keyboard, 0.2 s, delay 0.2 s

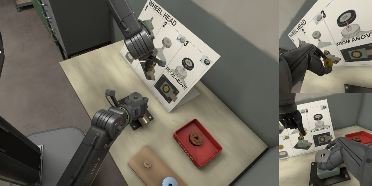R 36 557 355, -8 64 76, 100 0 10, 31, tips 13 10 105, 13 70 105, 5 38 53, -9 36 47, -18 35 43. L 83 504 476, 0 100 0, -42 0 -91, 15, tips 13 -20 104, 13 -57 105, 6 -37 53, -8 -36 47, -18 -35 43. Base. Camera 1458, 7 82 57, 100 -9 0

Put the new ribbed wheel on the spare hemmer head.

R> f5 x15 L> x14
